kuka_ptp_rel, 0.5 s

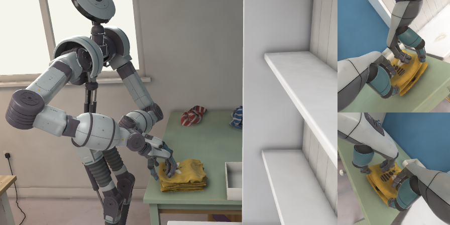R joints 26 84 -51 120 62 -24 1, 464 -365 859, 4 1 -100, 76 65 4, 38, tips 21 29 153, 30 87 154, 6 87 154. L joints 39 0 -82 106 -26 -103 70, 431 -263 865, 28 9 -96, -96 6 -27, 36, tips 21 -30 153, 30 -87 154, 6 -86 155. Torso joints 549. Base. Camera 907 -1690 1685, -26 90 -35, 96 26 -7

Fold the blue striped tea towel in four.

R: PTP_REL {A1 -0.05, A2 0.36, A3 0.03, A4 0.29, A5 0.03, A6 0.10, A7 0.16}
R: GRIP(34.5)
R: SET_thumb({thumb_x -0.1, thumb_y 1.2, thumb_z 0.1})
R: SET_index({index_x 0.0, index_y -1.2, index_z 0.0})
L: PTP_REL {A1 -0.08, A2 -0.14, A3 -0.07, A4 0.11, A5 -0.12, A6 -0.22, A7 -0.06}
L: GRIP(36.1)
